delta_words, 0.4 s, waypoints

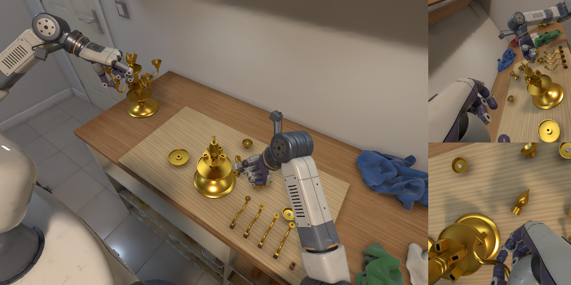R 62 581 414, -84 53 12, 54 80 25, 0, tips 18 37 106, 19 54 108, 7 45 62, -10 43 56, -22 42 51. L -284 407 610, 29 96 -5, -94 30 15, 25, tips 17 -19 106, 17 -74 107, 6 -44 74, -10 -40 66, -21 -39 60. Base. Camera 1603, -1 74 67, 100 1 0

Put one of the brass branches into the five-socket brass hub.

R left 59 up 31 near 13 tipaway 2 ccw 4 tipleft 17 open 1t501506497i501493496r500500500l500500500 L down 1 close 1t500500500i500500500m500500499r500500499l501500499 B500500500
